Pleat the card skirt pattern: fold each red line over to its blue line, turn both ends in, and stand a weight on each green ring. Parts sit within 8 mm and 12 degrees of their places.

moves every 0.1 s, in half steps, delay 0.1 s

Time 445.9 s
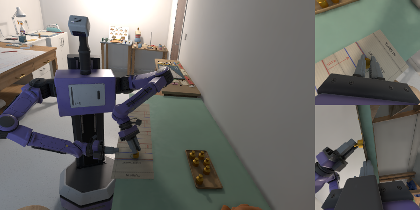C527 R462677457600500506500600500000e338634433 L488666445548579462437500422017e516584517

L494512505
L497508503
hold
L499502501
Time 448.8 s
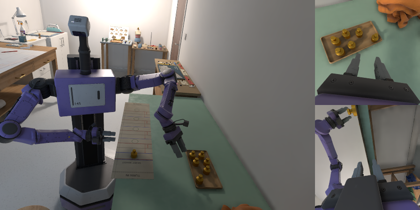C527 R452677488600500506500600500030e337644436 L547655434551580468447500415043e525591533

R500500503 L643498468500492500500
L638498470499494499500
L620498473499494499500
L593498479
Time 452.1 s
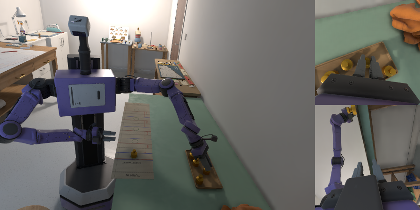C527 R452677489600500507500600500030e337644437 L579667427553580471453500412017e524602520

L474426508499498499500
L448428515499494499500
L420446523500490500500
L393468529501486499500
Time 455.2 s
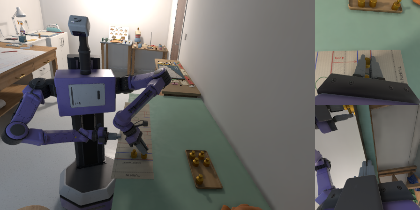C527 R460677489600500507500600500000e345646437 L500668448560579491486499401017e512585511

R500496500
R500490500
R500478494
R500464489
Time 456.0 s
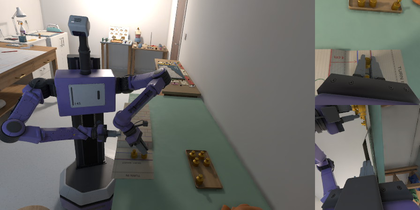C527 R460670487600500507500600500000e343641435 L499668448560579490485499401017e512585511

R505486435
R505502432
R505520435
R505536441
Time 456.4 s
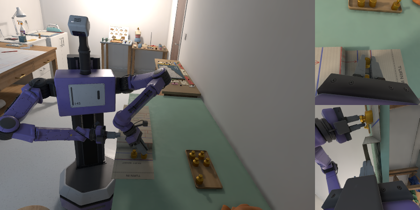C527 R461667477600500508500600499000e339636434 L499668448560579490485499401017e512585511

R505546452
R504552466
R502548482 L501502501
R500536492 L501496501
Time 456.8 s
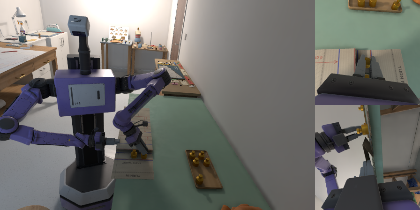C527 R461673470600500507501600499000e338637434 L499668448560579491485500401017e512585511

R500522497 L501490504
L500482511
L493480528
L484484545
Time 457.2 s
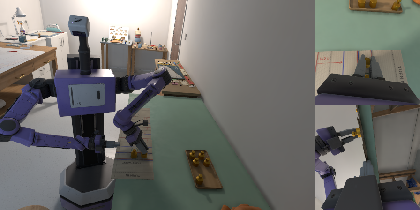C527 R461677469600500507500600500000e338639435 L499667449560580491485500401017e513584512

L470492555
L453496555
L440500544
L434502529
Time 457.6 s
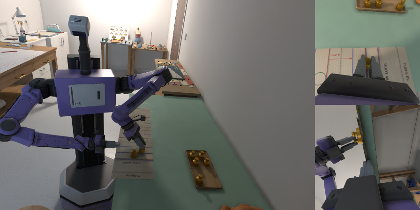C527 R461677469600500507500600500000e338639435 L495665457560579491485500401017e513582515

L441508516
L457512507
L476514503
L490514501
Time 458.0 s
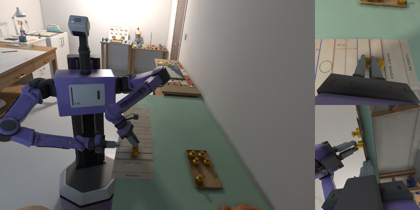C527 R461677469600500507500600500000e338639435 L486667460560579491485500401017e510582511

hold
L500506500
hold
L500504500
hold
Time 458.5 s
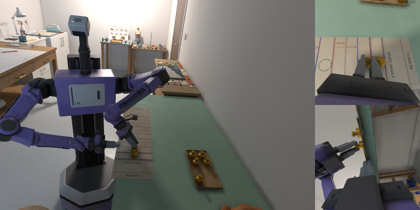C527 R461677469600500507500600499000e338639435 L485668460560579491486499401017e510582509

hold
L500500500500500500500
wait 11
R500500500500502500530 L500500500500500500515
hold
hold
R500500500
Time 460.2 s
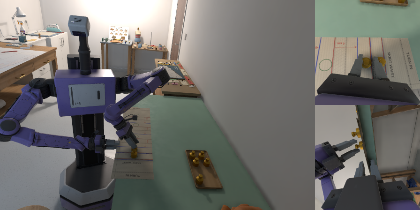C527 R461677469600500506500600499030e338639435 L485668460560579491486499401032e510582509

L500498500
R493500501 L500490500
R486500499 L500478500
R469500499 L510456499
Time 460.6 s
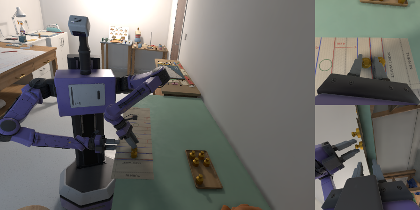C527 R461677469600500506500600500030e338640435 L485667460560579491486499401032e510582510

R458500498 L524436497
R455500504 L557436491500498500500
R463500513 L590448485501496499510
R476500539 L620470479501494499500
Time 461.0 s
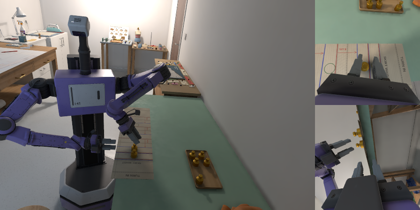C527 R455677470600500506500600500030e333638435 L490658459560579491486499401032e511579515

R486500565 L637484474500492500500
R491502593 L647494473500492500500
R492502611 L650496473500492500500
R493502621 L652498473500492500500
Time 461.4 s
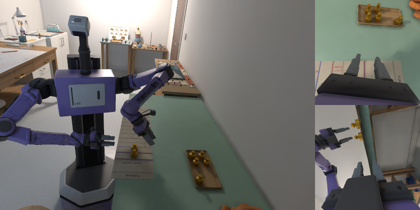C527 R452677479600500506500600499030e332641436 L511656455560580494490500401042e517580524

R494500620 L652498473499492499500
R495500600 L652500473500492497500
R496500578 L652500473500492497500
R497500549 L652498473500492497500
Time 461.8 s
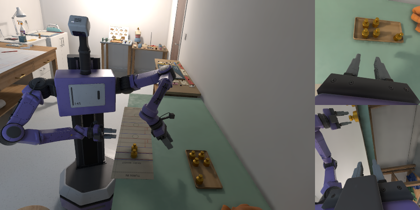C527 R452677497600500506500600499030e338649439 L534655451560580497494500400042e521584529

L651498472499492499500
L651498472499492499500
L651498472499494499500
L647498473499494499500
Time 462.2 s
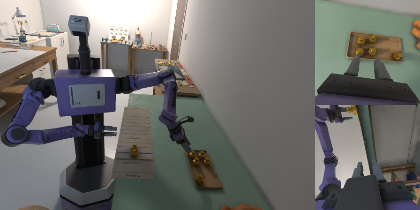C527 R451677501600500506500600499030e341652440 L557655447561580499499500400042e522588528

L640498474499494499500
L615498477499494499500
L586498483
L551498488
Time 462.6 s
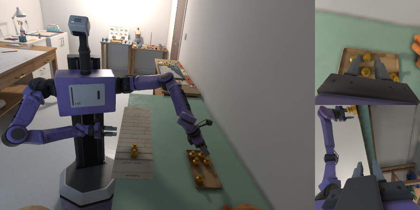C527 R451677501600500506500600500030e341652440 L578655443560580502502500400042e522593522

hold
L509500497
hold
hold
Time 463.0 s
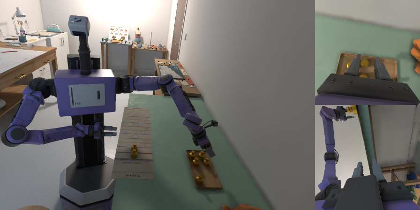C527 R451677501600500506500600500030e341652440 L583655442561579501503500400042e521595519

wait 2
L500506500
L500514500
L500530500
L500544500
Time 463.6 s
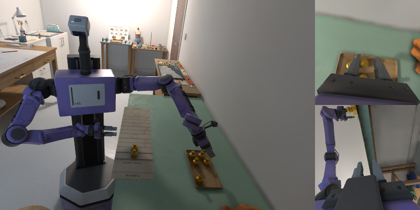C527 R451677501600500506500600499030e341652440 L583656442561579501502500400042e521596519

L501554501
L501556501
L500548503
L500536503
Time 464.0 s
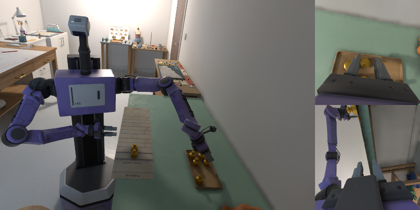C527 R451677501600500506500600500030e341652440 L583664442561579501503500400042e522599518

hold
hold
hold
hold
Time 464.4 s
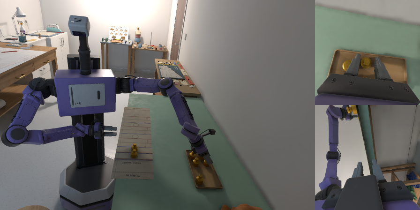C527 R451677501600500506500600500030e341652440 L583667442561579501503500400042e522600517

L500500500501500501460
L500500500501500501460
L499500499500500500460
L500500500500500500483
hold
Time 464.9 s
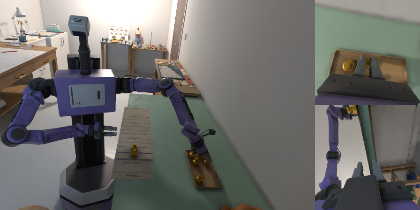C527 R451677501600500506500600500030e341652440 L583668442561579502503500400017e522600517

L500500500
L500494500
L500484500
L496462501
L490434501
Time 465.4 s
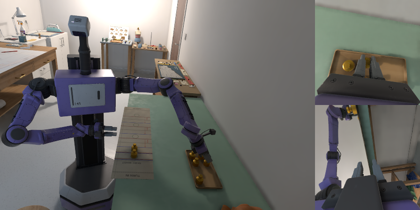C527 R451677501600500506500600500030e341652440 L583667442561580502502500400017e522600517

L470422506500498500500
L441428513500496500500
L412446519500494500500
L386468527500492500500
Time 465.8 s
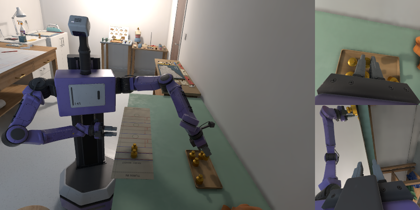C527 R451677501600500506500600500030e341652440 L578656443560580502503500400017e522595520

L370484531500492500500
L360494534500490500500
L357498534
L354500534500490500500
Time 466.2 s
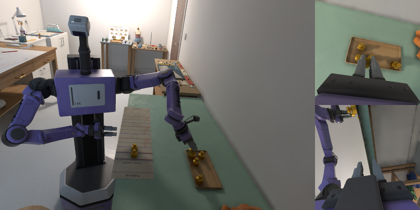C527 R451677501600500506500600500030e341652440 L559653448561579504508499400017e522588526

L356500533503492500500
L354500534503490500500
R503500500 L354500534501490501500
R508500500 L354500534500490500500
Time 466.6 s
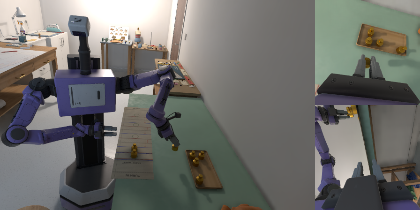C527 R451677501600500506500600500030e341652440 L537653453561579507512500401017e520584527

R518500502 L354504534500490500500
R527500502 L356512533500492500500
R534500501 L363526532501492501500
R537500501 L379544528501492501500
